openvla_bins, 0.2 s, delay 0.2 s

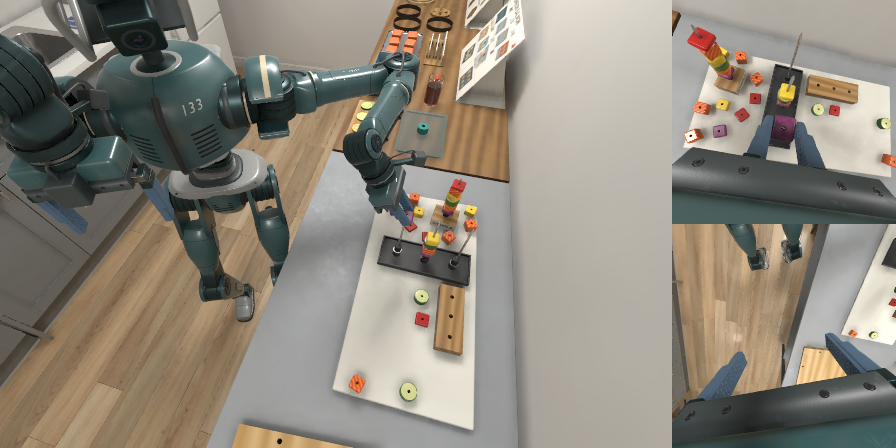R -302 -9 462, 1 58 81, 98 -15 9, 110. L 162 -23 752, 54 60 59, -28 79 -55, 30. Base. Camera 1659, -1 -58 -81

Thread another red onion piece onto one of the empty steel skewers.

128 128 128 128 128 128 255 128 145 152 128 128 128 64 128 128 128
